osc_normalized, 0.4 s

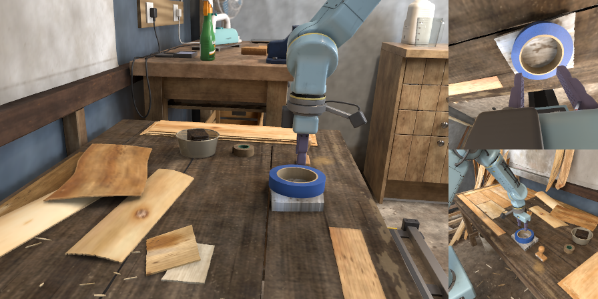R 540 54 94, 1 0 -100, 0 -100 0, 50. Camera 594 764 350, 12 -94 -33, -99 -14 1

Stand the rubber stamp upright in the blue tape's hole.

[-0.063, -0.522, 0.068, 0.000, 0.000, 0.000, -0.39]
